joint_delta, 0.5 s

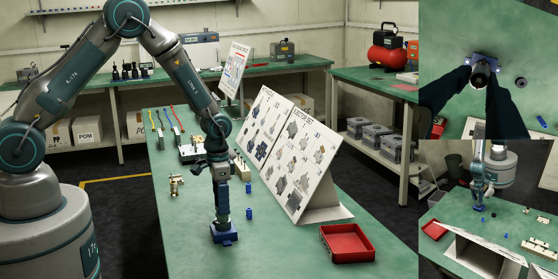R joints -16 41 111 0 28 9, 521 137 93, 0 0 -100, -13 99 0, 34. Torso joints 247. Base. Camera 475 -1077 684, 2 95 -30, 100 -4 -7

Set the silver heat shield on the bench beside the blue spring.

R500472502500526500488 B500500500
